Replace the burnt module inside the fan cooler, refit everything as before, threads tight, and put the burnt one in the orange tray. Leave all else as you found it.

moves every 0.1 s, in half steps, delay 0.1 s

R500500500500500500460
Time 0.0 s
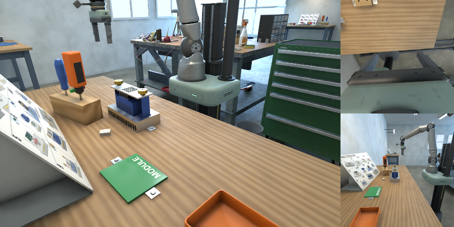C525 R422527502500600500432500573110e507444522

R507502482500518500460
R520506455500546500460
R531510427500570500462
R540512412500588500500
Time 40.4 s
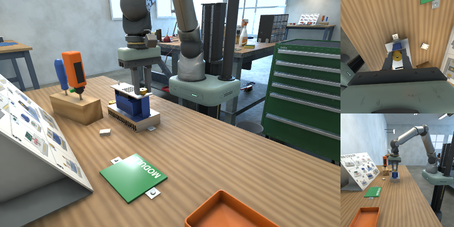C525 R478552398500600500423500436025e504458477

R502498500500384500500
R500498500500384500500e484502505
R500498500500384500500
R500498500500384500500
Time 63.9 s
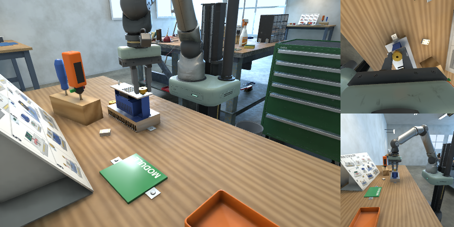C525 R478552398500600500414500449026e503458478

R502498500500384500500
R502498500500384500500
R502498500500384500500
R502498500500384500500e482504505
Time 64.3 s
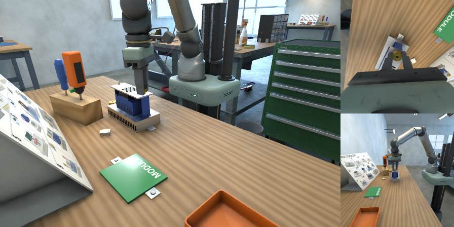C525 R478552398500600500486500401026e498459480

R502498498500384500500
R500498498500384500500
R500498500500386500500
R500498500500408500500
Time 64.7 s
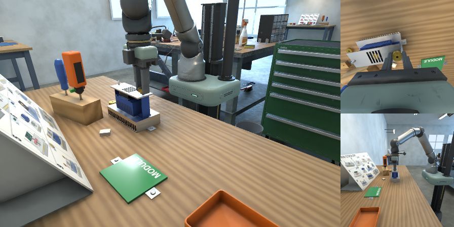C525 R478551398500600500568500427026e493460481

R500498498500438498500
R500498498500454498500
R500498500498456500500
R502500500500456500500e472510507
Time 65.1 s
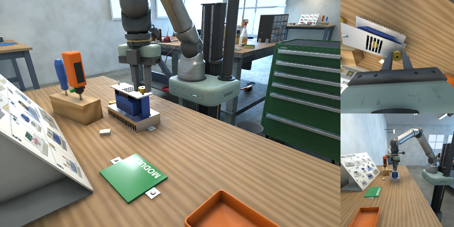C525 R478551398500600500595500468026e489461482

R502498500500468500500e458518508
R500498498500486498500
hold
R502500500500500500500
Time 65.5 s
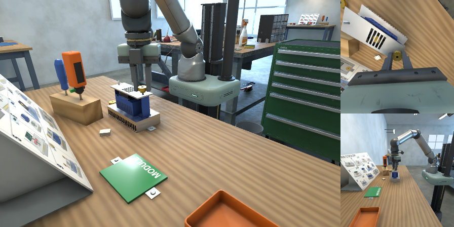C525 R478551398500600500599500487026e482464484

hold
hold
R500484498
R502466498e498494508
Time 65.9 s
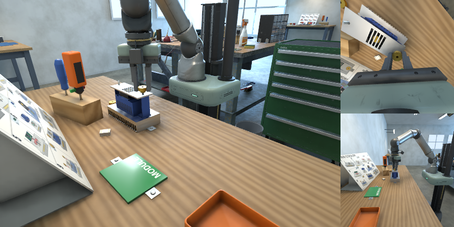C525 R478550398500600500599500487026e483464484

R506458496500506500500e502492508
R506462494500514500500e510494502
R517480485500524500500
R527506477500538500500
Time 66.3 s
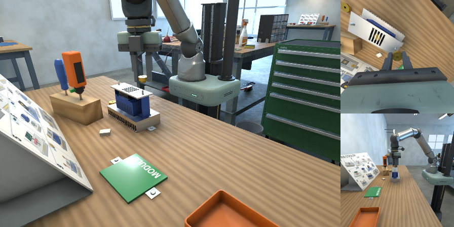C525 R479542397500600500598500479026e484462485

R542538466500556500500
R550562460500570500500
R550578460500568500500
R542584466500560500500
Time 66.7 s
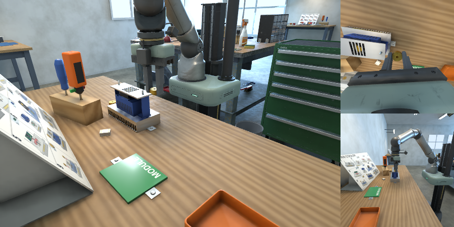C525 R489552389500600500579500439026e488465477

R529580475500544502500
R519574485500528502500
R512570493498516500500
R506564494498510500500
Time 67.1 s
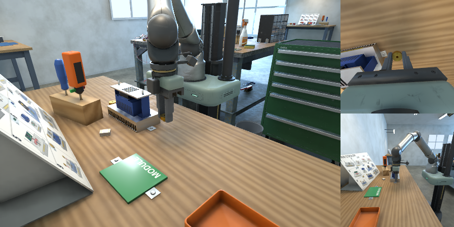C525 R495570384500600500558501418026e491472466

R502548498
R502530500
R500514500
hold
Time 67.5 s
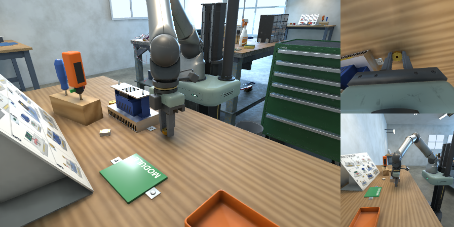C525 R495579384500600500555500417026e490476463

hold
R500500500500500500510
hold
hold
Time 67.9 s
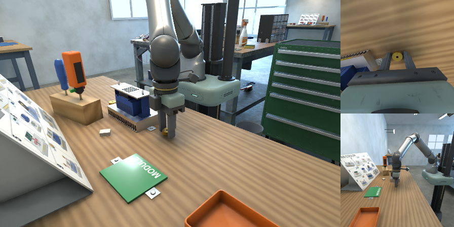C525 R495579384500600500555500417036e490476463

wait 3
R500472500
R500440502500502500500
R496416506500506500500
R490408508500512498500
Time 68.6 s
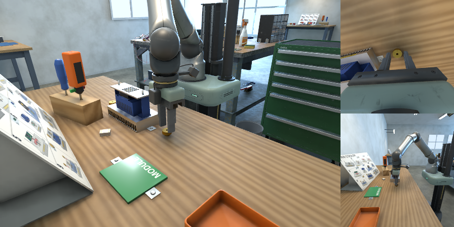C525 R495573384500600500555500416036e491474465

R481410515500526498500
R471418527502538500500
R460430534502552500500
R452444542500566500500
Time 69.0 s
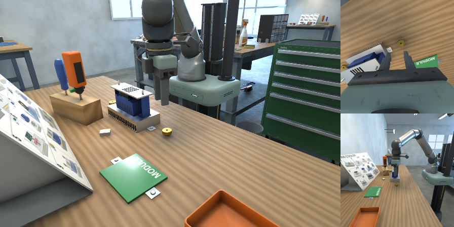C525 R491553388500600500538500407036e493465473

R442458553500578500500
R435468561500588500500
R431476563500592500500
R435484559502588500500
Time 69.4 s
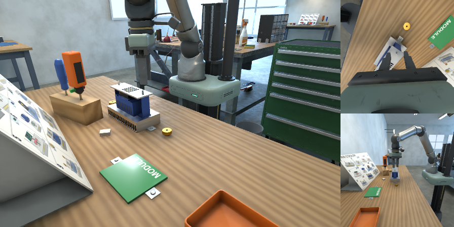C525 R479543399500600499480499402036e496457484

R450498548502572500500
R465512532500552500500
R477524519500530500500
R490530510502514500500
